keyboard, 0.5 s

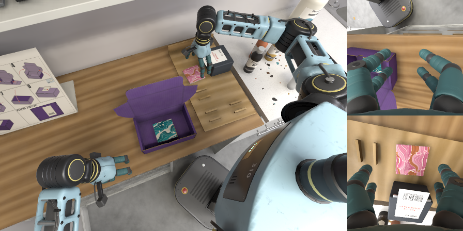R 118 628 524, 1 100 -2, -51 2 86, 111, tips 19 -63 132, 19 64 132, -19 64 131, -19 -64 132. L -177 588 49, 24 97 9, -92 26 -31, 46, tips 18 31 131, 19 -31 131, -19 -31 131, -19 31 131. Base. Camera 1638, 1 92 39, 100 -1 0

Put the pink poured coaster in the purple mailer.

R> a1 r1 w2 e1 x1 L> x1
